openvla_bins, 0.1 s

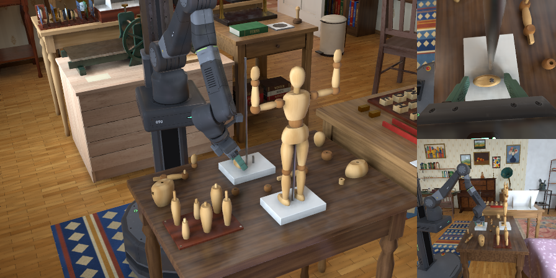R 101 76 1692, 49 65 57, 42 40 -82, 72. Base. Camera 1638, -5 -88 -46

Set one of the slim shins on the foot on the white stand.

124 123 122 128 128 128 167 128 128 128
